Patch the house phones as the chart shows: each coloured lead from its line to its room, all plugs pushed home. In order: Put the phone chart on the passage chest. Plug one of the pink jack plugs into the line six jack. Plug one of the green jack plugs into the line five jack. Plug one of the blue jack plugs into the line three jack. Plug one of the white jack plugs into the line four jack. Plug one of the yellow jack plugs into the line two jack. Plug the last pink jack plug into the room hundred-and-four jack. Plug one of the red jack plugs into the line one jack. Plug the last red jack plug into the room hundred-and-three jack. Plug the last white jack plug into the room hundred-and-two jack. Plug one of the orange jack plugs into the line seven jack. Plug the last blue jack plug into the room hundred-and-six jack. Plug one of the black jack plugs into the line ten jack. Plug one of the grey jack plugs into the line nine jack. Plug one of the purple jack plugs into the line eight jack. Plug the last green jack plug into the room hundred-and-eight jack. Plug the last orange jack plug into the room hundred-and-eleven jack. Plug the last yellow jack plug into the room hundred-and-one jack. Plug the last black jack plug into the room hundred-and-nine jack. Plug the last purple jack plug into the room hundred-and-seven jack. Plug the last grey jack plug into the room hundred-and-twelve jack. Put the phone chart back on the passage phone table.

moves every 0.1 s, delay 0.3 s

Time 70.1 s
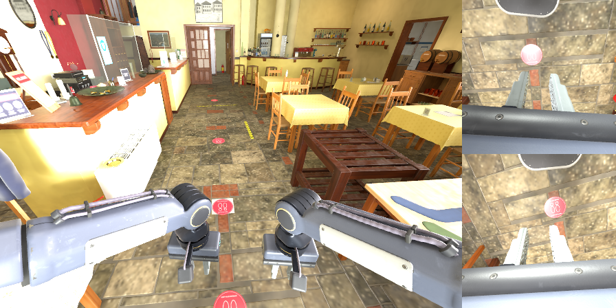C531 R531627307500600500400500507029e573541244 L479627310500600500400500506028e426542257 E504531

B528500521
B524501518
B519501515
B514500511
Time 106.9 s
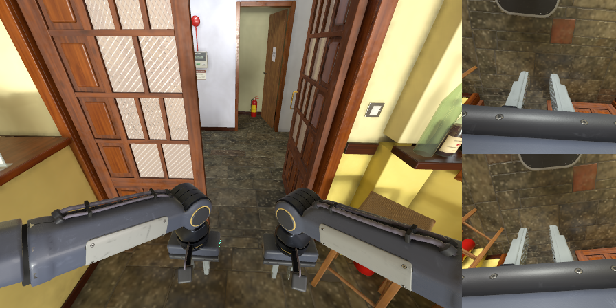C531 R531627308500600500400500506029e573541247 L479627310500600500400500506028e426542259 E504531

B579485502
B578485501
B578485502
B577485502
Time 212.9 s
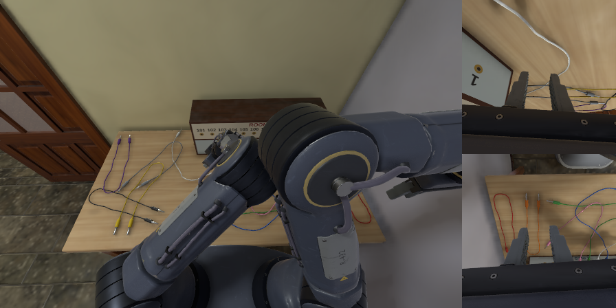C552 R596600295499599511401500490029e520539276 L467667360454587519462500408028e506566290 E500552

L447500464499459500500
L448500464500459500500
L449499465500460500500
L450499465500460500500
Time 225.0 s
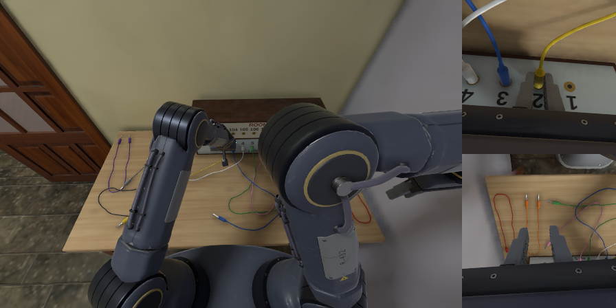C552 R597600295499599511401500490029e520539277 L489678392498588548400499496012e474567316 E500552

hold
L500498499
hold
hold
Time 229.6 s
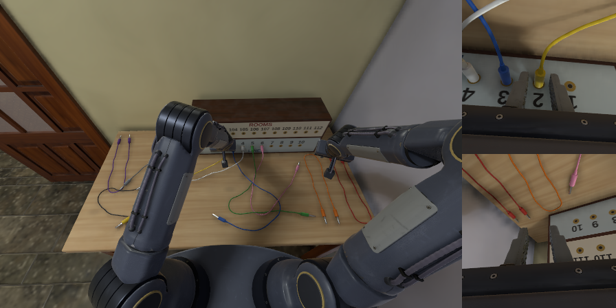C552 R591644354526588539409509540029e576537276 L489677391498587550400500496028e476566314 E500552

R486501494495502506500e508503502
R487500494495501506500e507503502
R487499495496501505500e506503501
R490499496497501504500e505503501
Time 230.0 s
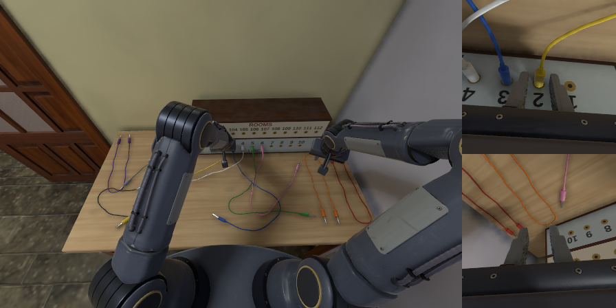C552 R586646352520593531410505544029e579539276 L489677391498587550400500496028e476566314 E500552

R492499497498501503500
R494499497498501503500
hold
hold
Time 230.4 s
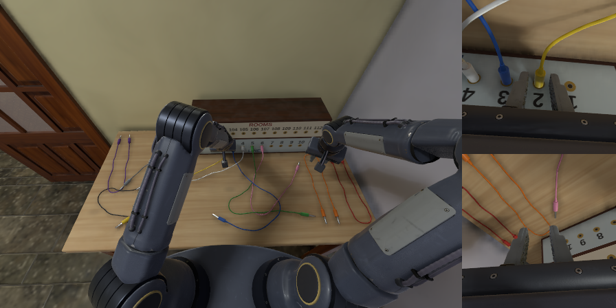C552 R581646351514596525411501545029e581540276 L489677391498587550400500496028e476566314 E500552

hold
R497511508504499498500 L499488491
R496523518507499496500 L498477484
R494534527511500494500 L494471478
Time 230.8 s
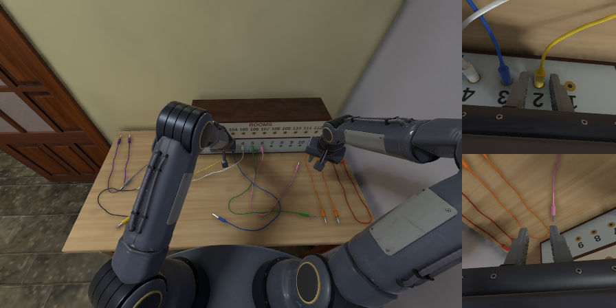C552 R580646350512597523411500546029e582540276 L489677391498587550400500496028e476566314 E500552

R494540532514500493500 L488471475499501501500
R492538529513499494500e465516549 L477469469497501501500
R493529523510499495500e463515540 L465467461495501500500
R496515512506500497500e474510523 L458466455494501499500
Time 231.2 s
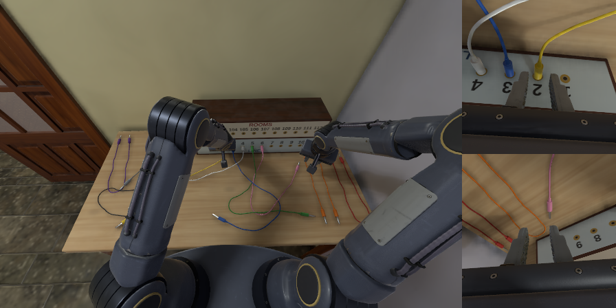C552 R579654357516594531411500546029e579543285 L488670386498587550400500496028e475559309 E500552

R497505504 L455465453493501500500
R499499500 L455466453493501500500
L455467454494501500500
L454466454494501500500
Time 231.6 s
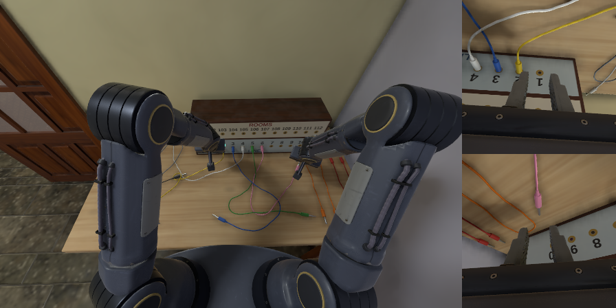C552 R577667367523587544411500545029e566548301 L474655369499590544400500498028e454541292 E500552

L455466454493501501500
L455466454493501501500
L455466453493501500500
L455466453493501500500
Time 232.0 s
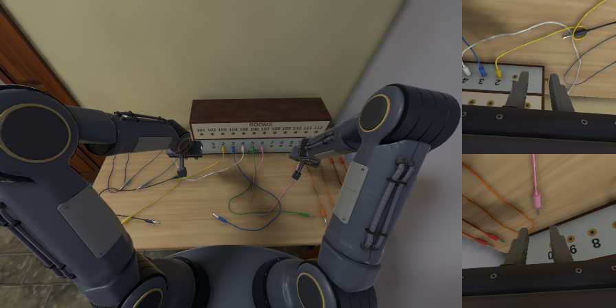C552 R577667367523587544411500545029e566548301 L456641350500593537400500500028e432533272 E500552

L454466453493501500500
L454466454493501501500
L455466454493501501500
L454465453493501501500
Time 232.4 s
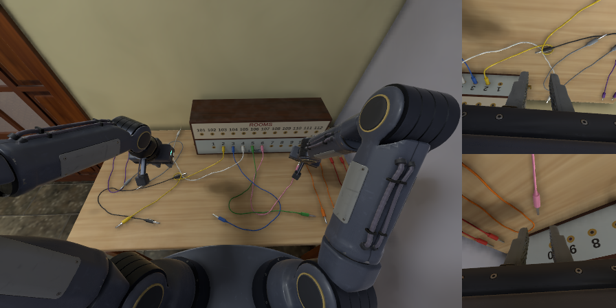C552 R577667367523587544411500545029e566548301 L440629334500596529400500501028e421534252 E500552

L454465453493500500500
L454465454494500500500
L456466456494501501500
L465473463494501501500
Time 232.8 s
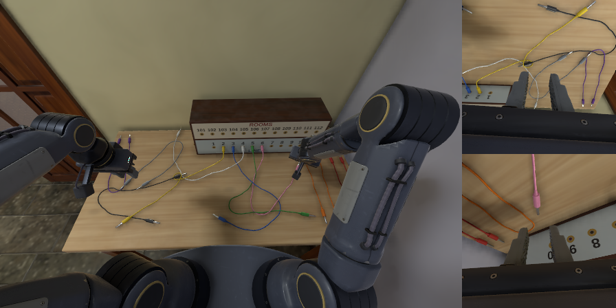C552 R577667367523587544411500545029e566548302 L420614313500598520400500503028e413542223 E500552

L474479472
L485488484497500501500
hold
L499499498
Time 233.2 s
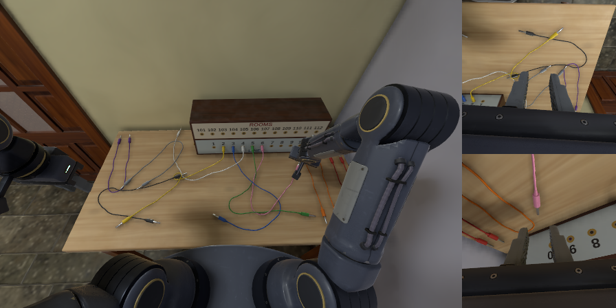C552 R577667368523587544411500545029e566548302 L405603299501599513400500504028e413546213 E500552

hold
hold
L500499499
R501499499
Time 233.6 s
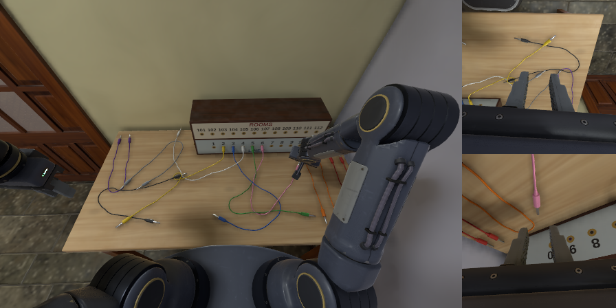C552 R577667368523587544411500545029e566548302 L401600295500599511400499504028e414547211 E500552

R502500499
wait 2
R500499499
hold
R501503501
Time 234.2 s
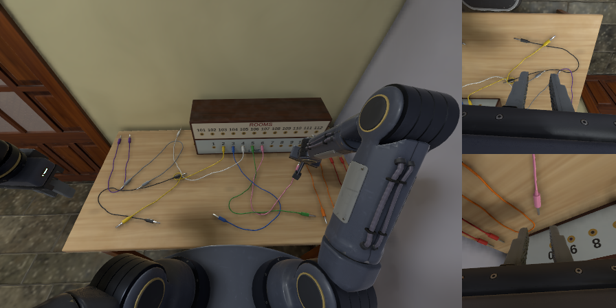C552 R577667367523587544411500545029e566549302 L401600295500599511400499504028e414547211 E500552

R504514504
R506526508
R508535511500501500500
R508537511
R506532508
R503524504
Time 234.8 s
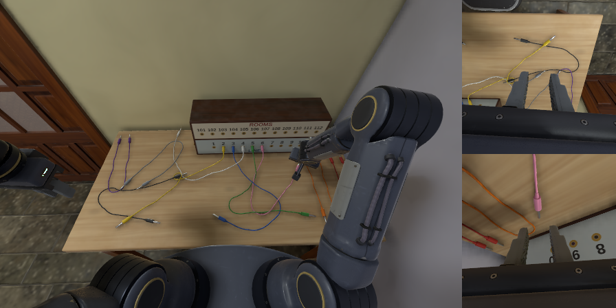C552 R579672369523587544411500545029e565552307 L401600295500599511400499504028e414547211 E500552

R500521501
R500517499
R500509499
hold
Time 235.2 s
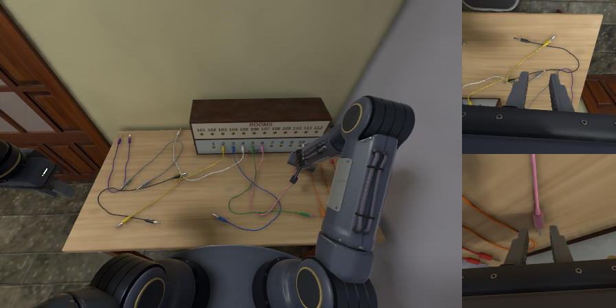C552 R581687373523587544411500546029e572566316 L401600295500599511400499504028e414547211 E500552

hold
R500499499500500500471
hold
R500500499
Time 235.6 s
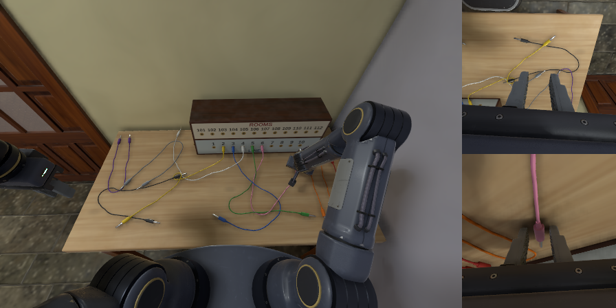C552 R581690373523587544411500546029e574568317 L401600295500599511400499504028e414547211 E500552

hold
hold
hold
hold
hold
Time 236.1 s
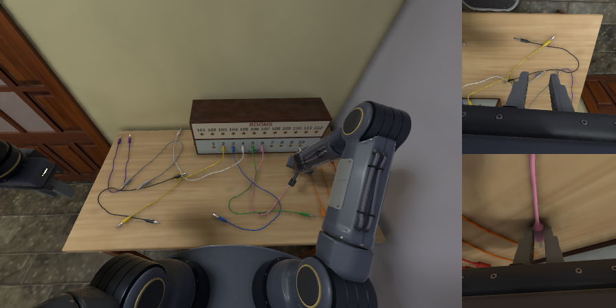C552 R581691373523587544411500546013e574568317 L401600295500599511400499504028e414547211 E500552

R500485496e494487493
R499471493e486474486
R493460491501499500500e480465479
R483459492500497500500e474466478
R465465496500493500500e469472481
R448472500500490500500e469479485
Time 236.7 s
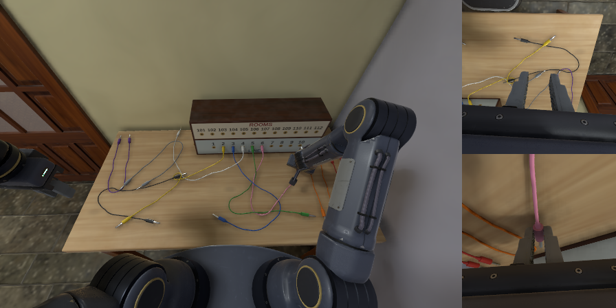C552 R581685372523587544411500546013e571563314 L401600294500599511400499504028e414547211 E500552

R439477501500489500500
R435477502500488500500
R437480502500488500500
R436479502500488500500
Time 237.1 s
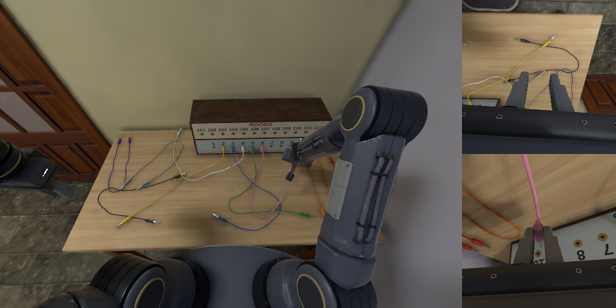C552 R564669371518586547407500536013e558549305 L401600295500599511400499504028e414547211 E500552

R435478502500487500500
R436478502500487500500
R437479502500488501500
R439480503500489501500
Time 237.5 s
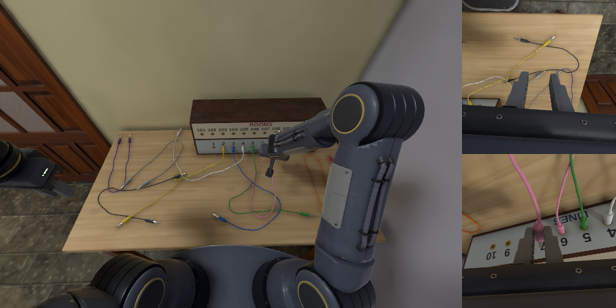C552 R537661371510587549402500519013e552546302 L401600295500599511400499504028e414547211 E500552

R445484507500490500500
R457491512500492500500
R475500518501495501500
R491507521501498501500
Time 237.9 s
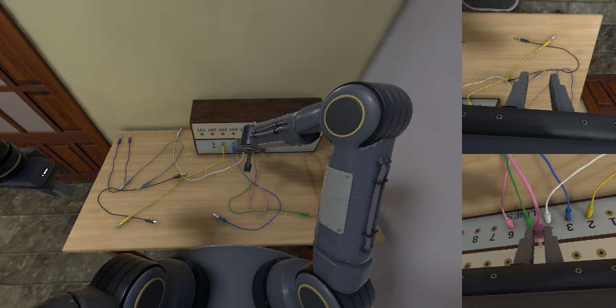C552 R514653373502587550400500504013e549546302 L401600295500599511400499504028e414547211 E500552

R500507515
hold
hold
hold
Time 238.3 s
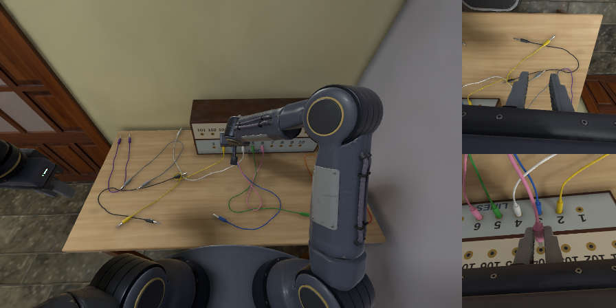C552 R502653380498587550400500497013e544552308 L401600295500599511400499504028e414547211 E500552

R501499503
R502499506
R502499508
R501500507
